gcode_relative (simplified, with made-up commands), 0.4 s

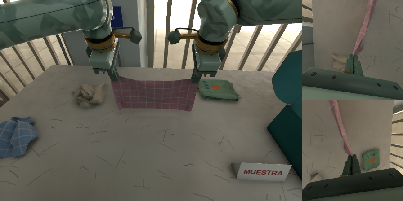R 607 -116 177, 31 -1 -95, 95 1 31, 2. L 609 143 176, 31 0 -95, -95 1 -31, 2. Base. Head 3 42. Camera 221 4 425, 74 4 -67, 5 -100 0

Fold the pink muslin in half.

T1 G91 G1 X-6.5 Y0.2 Z-6.8 A0.1 B-1.0 C0.0 S5.3
T2 G91 G1 X-6.4 Y0.1 Z-5.7 A0.1 B-1.2 C0.0 S5.4
